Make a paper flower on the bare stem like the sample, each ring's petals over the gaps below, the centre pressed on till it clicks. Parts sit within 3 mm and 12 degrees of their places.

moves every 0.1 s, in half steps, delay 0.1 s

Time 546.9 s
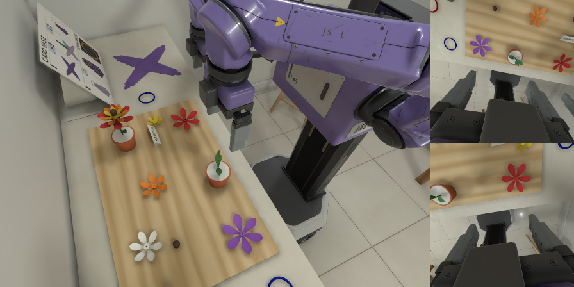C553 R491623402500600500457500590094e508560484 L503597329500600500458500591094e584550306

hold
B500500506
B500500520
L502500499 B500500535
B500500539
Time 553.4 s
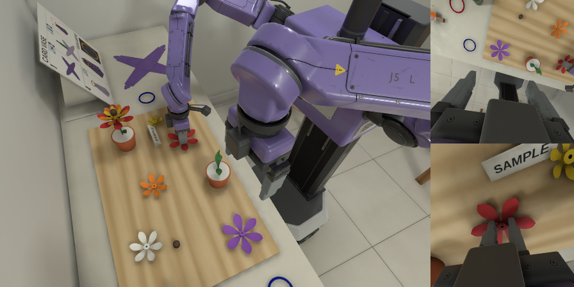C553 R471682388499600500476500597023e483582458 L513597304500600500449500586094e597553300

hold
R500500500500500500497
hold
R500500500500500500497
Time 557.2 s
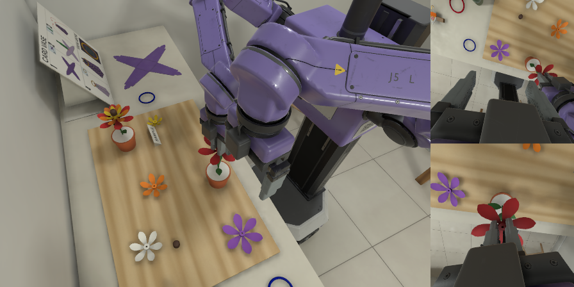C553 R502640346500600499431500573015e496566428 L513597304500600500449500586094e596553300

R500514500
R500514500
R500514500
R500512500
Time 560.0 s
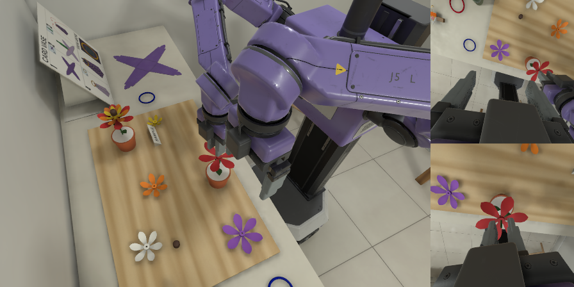C553 R497638346500600500433500575021e495566428 L514597304500600500449500586094e596553300

R383532488500520500500e479544481
R382544486501520502500e481550476
R387554486501522502500
R393562486499522503500
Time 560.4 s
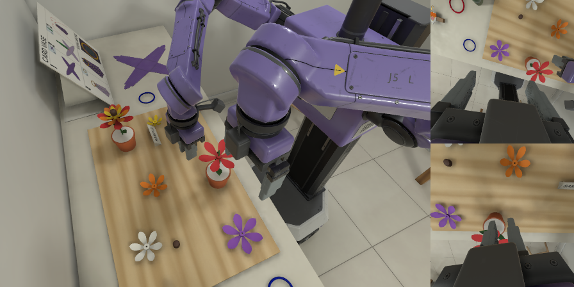C553 R478642344501600500442500581021e492573425 L513597304500600500449500586094e596553300

R399576490499522503500
R408586490499520503500
R426598491498520501500
R444606492498518501500e494582466
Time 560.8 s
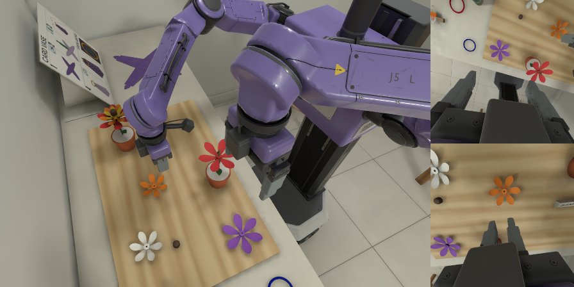C553 R458657341501600501455500589021e490588416 L513597304500600500449500586094e596553300

R465600496499514503500
R481584497
R495552498
hold
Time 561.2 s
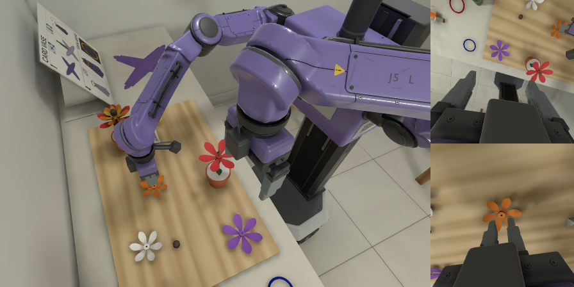C553 R452674341500600501462500592021e490598412 L513597304500600500449500586094e596553300

R502506499
hold
hold
R500510500
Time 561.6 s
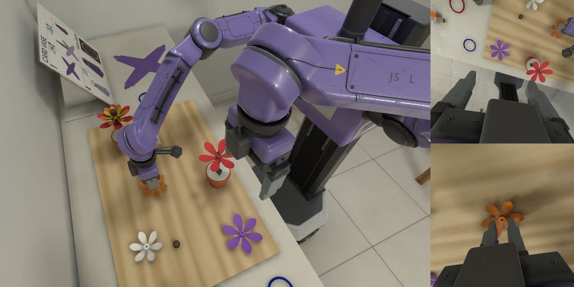C553 R452676341500600500462500592021e490599412 L513597304500600500449500586094e596553300

R500520500499498498500
R500526500
R497524499
R500518500
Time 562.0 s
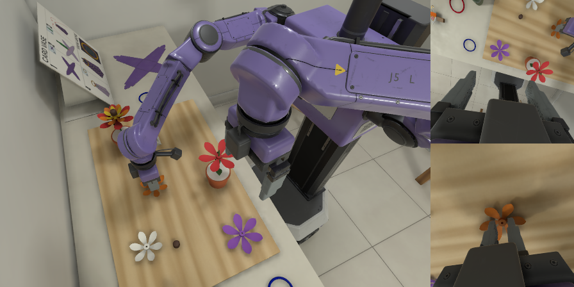C553 R452680340501600500461500592021e490601411 L513597304500600500449500586094e596553300

R500512500
R500506500
hold
hold
